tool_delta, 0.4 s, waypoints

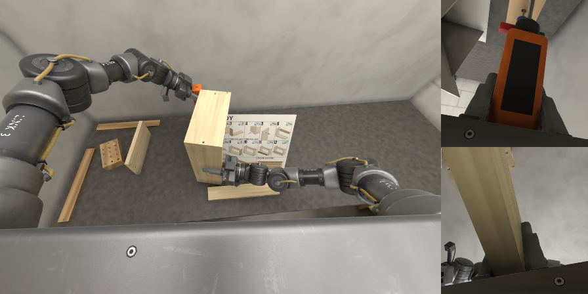R -59 597 274, -99 -1 14, -14 0 -99, 18. L -86 503 578, 75 65 10, -11 -2 99, 42. Base. Camera 764, 0 85 53, 100 0 0

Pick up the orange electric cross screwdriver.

R502501501500501500482 L553483396462500467490
